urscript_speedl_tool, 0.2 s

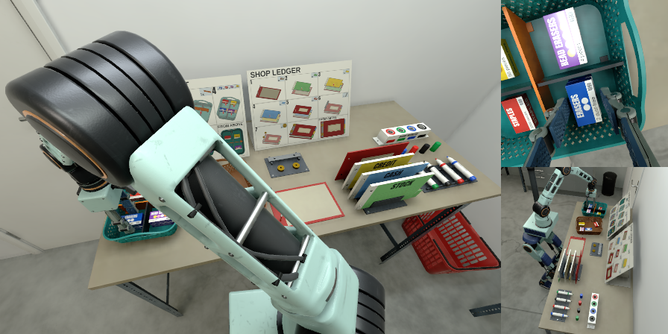R -356 574 301, -1 100 0, 17 0 -98, 49. Base. Camera 615, 0 75 66, 100 0 0

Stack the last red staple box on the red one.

speedl(in_tool([0.003, 0.001, -0.103, 0.00, 0.00, 0.00]), a=5)
rq_move(164)
set_base([0.000, 0.000, 0.00])
